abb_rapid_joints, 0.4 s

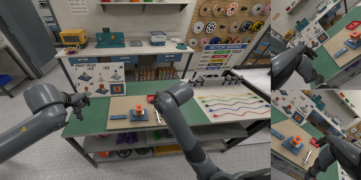R joints 5 19 -14 140 2 -107 30, 460 -228 229, 0 -1 -100, 99 -16 0, 96, tips 17 -13 122, 29 106 123, 6 107 125, -13 40 66. L joints 28 64 -31 141 43 -85 58, 491 159 263, 0 0 -100, -99 15 0, 69, tips 17 -4 123, 27 -89 125, 6 -89 125, -13 -40 67. Torso joints 757. Camera 132 -18 668, 73 -17 -66, -22 -98 0
T_ROB_R: MoveAbsJ [4.7,18.8,-13.8,140.2,1.8,-106.6,30.2], vmax, fine, tool0;
T_ROB_R: g_MoveTo 96.0;
T_ROB_R: Set_thumb [16.8,-13.2,121.7];
T_ROB_R: Set_index [29.1,106.0,123.3];
T_ROB_R: Set_middle [5.6,106.7,124.8];
T_ROB_R: Set_ring [-13.1,40.2,66.4];
T_ROB_L: MoveAbsJ [28.3,64.4,-31.2,140.9,43.0,-85.4,58.1], vmax, fine, tool0;
T_ROB_L: g_MoveTo 68.8;
T_ROB_L: Set_thumb [16.8,-4.0,123.4];
T_ROB_L: Set_index [27.4,-89.0,124.7];
T_ROB_L: Set_middle [5.6,-89.4,125.0];
T_ROB_L: Set_ring [-13.1,-40.3,66.8];
Set_torso [757.3];

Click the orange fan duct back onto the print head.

T_ROB_R: MoveAbsJ [6.6,-3.1,-5.8,143.9,-13.7,-114.1,6.2], vmax, fine, tool0;
T_ROB_R: g_MoveTo 95.9;
T_ROB_R: Set_thumb [16.9,-13.3,121.8];
T_ROB_R: Set_index [28.9,106.0,123.3];
T_ROB_R: Set_middle [5.6,106.9,124.8];
T_ROB_R: Set_ring [-13.3,40.4,65.8];
T_ROB_L: MoveAbsJ [28.6,64.3,-31.3,141.0,43.1,-85.7,58.2], vmax, fine, tool0;
T_ROB_L: g_MoveTo 68.9;
T_ROB_L: Set_thumb [16.9,-4.0,123.4];
T_ROB_L: Set_index [27.5,-89.3,124.7];
T_ROB_L: Set_middle [5.6,-89.7,125.0];
T_ROB_L: Set_ring [-13.1,-40.4,66.7];
Set_torso [756.4];
